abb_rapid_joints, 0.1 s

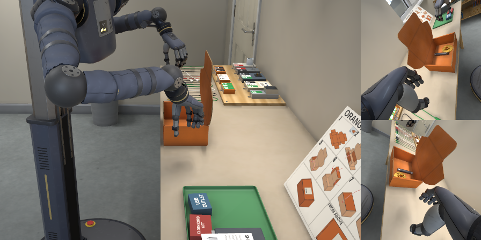R joints 51 57 -73 117 73 -48 -15, 427 -136 981, 0 1 -100, 36 93 1, 69, tips 15 5 124, 21 88 126, 4 89 125, -13 89 122, -27 89 109. L joints -49 38 50 138 78 -73 -30, 272 375 1038, 0 1 -100, -85 53 0, 38, tips 15 -20 124, 21 -74 125, 4 -74 125, -13 -74 122, -27 -76 109. Torso joints 834. Base. Camera 642 -1271 1505, -18 90 -40, 98 21 3
T_ROB_R: MoveAbsJ [50.8,57.0,-73.3,116.8,73.2,-47.9,-14.5], vmax, fine, tool0;
T_ROB_R: g_MoveTo 68.7;
T_ROB_R: Set_thumb [14.9,4.9,124.4];
T_ROB_R: Set_index [21.3,88.4,125.8];
T_ROB_R: Set_middle [3.9,88.7,125.2];
T_ROB_R: Set_ring [-12.7,89.4,121.5];
T_ROB_R: Set_little [-27.0,89.2,109.1];
T_ROB_L: MoveAbsJ [-48.8,37.7,50.2,137.8,78.0,-73.2,-29.9], vmax, fine, tool0;
T_ROB_L: g_MoveTo 38.2;
T_ROB_L: Set_thumb [15.2,-20.4,124.2];
T_ROB_L: Set_index [20.7,-73.7,125.0];
T_ROB_L: Set_middle [4.3,-73.5,125.1];
T_ROB_L: Set_ring [-12.5,-73.9,121.8];
T_ROB_L: Set_little [-26.9,-76.2,109.4];
Set_torso [833.8];
Set_base [0.0,0.0,0.0];

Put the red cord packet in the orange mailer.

T_ROB_R: MoveAbsJ [49.2,63.1,-71.3,115.2,74.6,-44.8,-13.9], vmax, fine, tool0;
T_ROB_R: g_MoveTo 68.2;
T_ROB_R: Set_thumb [15.0,5.0,124.4];
T_ROB_R: Set_index [21.2,88.6,125.8];
T_ROB_R: Set_middle [3.9,88.8,125.2];
T_ROB_R: Set_ring [-12.7,89.0,121.9];
T_ROB_R: Set_little [-27.2,90.9,108.9];
T_ROB_L: MoveAbsJ [-48.8,37.7,50.2,137.8,77.9,-73.2,-29.9], vmax, fine, tool0;
T_ROB_L: g_MoveTo 37.8;
T_ROB_L: Set_thumb [15.2,-20.9,124.2];
T_ROB_L: Set_index [20.7,-74.3,125.0];
T_ROB_L: Set_middle [4.2,-73.7,125.1];
T_ROB_L: Set_ring [-12.6,-74.1,121.4];
T_ROB_L: Set_little [-27.0,-76.6,109.4];
Set_base [-0.1,0.0,0.0];
